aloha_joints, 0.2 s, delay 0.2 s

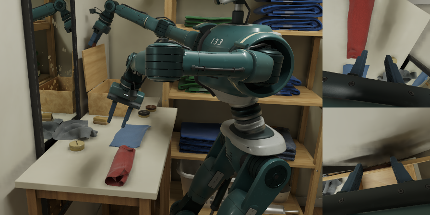R joints 111 74 -88 44 82 -79 -10, 476 -728 340, 47 -20 -86, -37 -93 1, 60. L joints 97 19 -101 111 -107 73 -9, 429 -9 161, 32 -12 -94, 91 -23 34, 38. Torso joints 407. Base. Camera 527 1046 542, -22 -93 -30, -97 22 2
[1.686, 0.326, -1.771, 1.932, -1.867, 1.281, -0.151, 0.35, 1.944, 1.291, -1.538, 0.774, 1.433, -1.385, -0.169, 0.55, 0.407, 0.000, 0.000, 0.000]

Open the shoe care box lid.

[1.685, 0.325, -1.771, 1.929, -1.866, 1.281, -0.152, 0.35, 1.945, 1.316, -1.535, 0.815, 1.431, -1.391, -0.160, 0.52, 0.407, 0.000, 0.000, 0.000]
